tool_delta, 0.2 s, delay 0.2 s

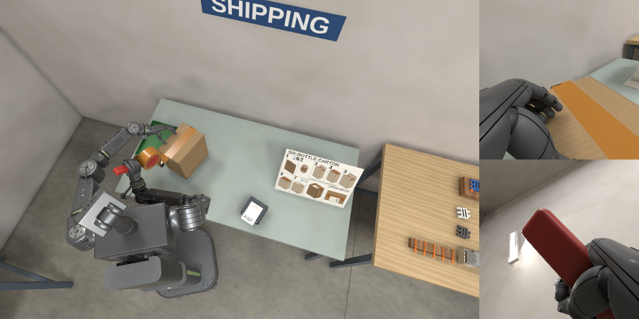R -527 1146 506, -62 -37 69, 58 -81 9, 0, tips 4 42 95, 16 27 78, 6 31 69, -7 22 66, -16 24 65. L -379 1353 727, 54 78 -32, -65 15 -75, 63, tips 13 -1 104, 18 -77 105, 3 -77 105, -10 -76 102, -23 -78 90. Base. Camera 2370, 0 91 40, 100 0 0

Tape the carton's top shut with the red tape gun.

R529496499501493515500t507525484i499499499m500497497r500500493l503499494 L497501497501500502500t487500499i500500500m500500500r498498500l500499500 B500500500
